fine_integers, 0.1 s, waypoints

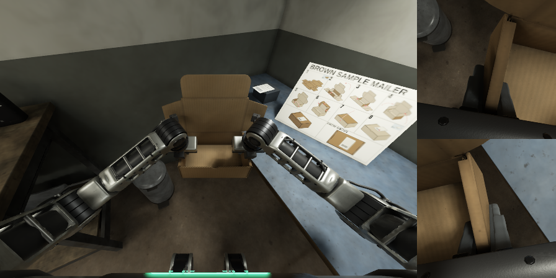R 449 -136 68, 39 0 -92, 0 -100 0, 9. L 449 94 66, 39 0 -92, 0 -100 0, 9. Base. Head 0 49. Camera 117 0 518, 66 0 -75, 0 -100 0
44860,-13601,6826,-30774,-73,-6251,889,44915,9439,6623,30753,77,6258,890,0,0,0,-6,8484

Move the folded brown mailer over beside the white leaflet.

44889,-13629,6794,-30785,-158,-6204,0,45106,9351,6552,30809,167,6203,0,2631,-137,-813,10,8488
